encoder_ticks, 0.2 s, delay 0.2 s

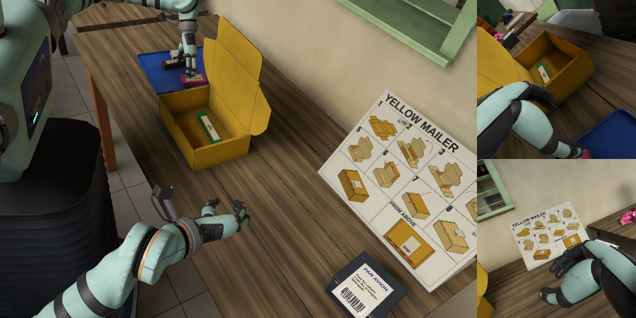R joints 10 51 8 127 83 -56 82, 477 -235 223, 23 88 -42, 97 -26 0, 26, tips 13 20 104, 18 58 105, 4 59 105. L joints 19 82 -13 92 140 -94 -32, 405 431 103, -18 6 -98, -36 93 12, 63, tips 13 -1 104, 18 -77 105, 3 -77 105. Torso joints 219. Base. Camera 385 -657 776, 16 69 -70, 99 -11 12
2159,2631,2139,3491,2992,1407,2986,26,13,20,104,18,58,105,4,59,105,2259,2981,1903,3094,3644,983,1680,63,13,-1,104,18,-77,105,3,-77,105,219,0,0,2048

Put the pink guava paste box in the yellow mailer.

2158,2630,2140,3491,2993,1408,2985,26,13,21,104,18,58,105,4,59,105,2348,2870,1906,2819,3682,836,1408,63,13,-2,104,18,-77,105,3,-77,105,219,0,0,2048
